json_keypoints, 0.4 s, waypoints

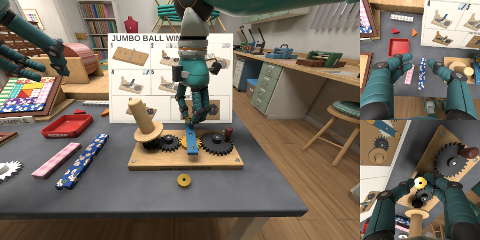R 496 -25 74, 0 0 -100, -83 -55 0, 17, tips 0 -19 146, 12 16 146, -12 16 146. L 449 246 204, 58 1 -81, 2 -100 1, 31, tips 0 24 145, 12 -24 147, -12 -24 147. Base. Head 0 32. Camera 197 0 252, 85 0 -53, 0 -100 0
{"right": {"points": [495.7, -24.6, 193.6, 511.1, -14.7, 73.6, 480.2, -35.3, 73.7], "thumb": [0.0, -18.5, 145.8], "index": [11.5, 15.7, 146.4], "middle": [-11.5, 15.7, 146.0]}, "left": {"points": [378.6, 244.9, 301.0, 449.4, 220.3, 203.9, 448.2, 271.3, 203.5], "thumb": [0.0, 24.4, 145.4], "index": [11.5, -23.7, 146.7], "middle": [-11.5, -23.7, 146.7]}, "base": [0.0, 0.0, 0.000], "head": [0.002, 0.562]}

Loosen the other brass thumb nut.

{"right": {"points": [494.5, -24.4, 193.8, 508.7, -6.7, 73.7, 480.4, -43.2, 73.8], "thumb": [0.0, -21.7, 145.5], "index": [11.5, 21.1, 146.5], "middle": [-11.5, 21.3, 146.1]}, "left": {"points": [378.4, 244.5, 301.1, 449.3, 219.8, 204.0, 448.0, 271.1, 203.6], "thumb": [0.0, 24.7, 145.5], "index": [11.5, -24.1, 146.8], "middle": [-11.5, -24.1, 146.8]}, "base": [0.0, -0.2, 0.000]}
